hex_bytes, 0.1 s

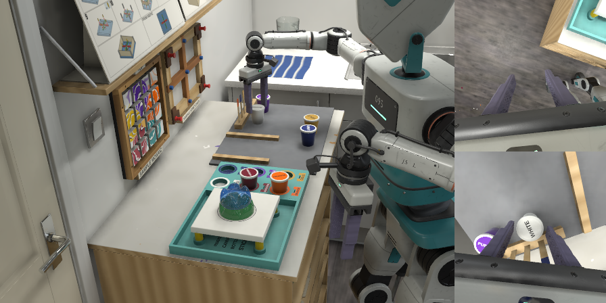R 64 877 1942, 0 100 0, -73 0 -68, 69. L 207 776 971, -10 100 -2, -17 0 98, 64. Base. Camera 953, -3 48 88, 100 6 0

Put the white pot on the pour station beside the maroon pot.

7FD8018208008008007578008008008008008007F7800800800
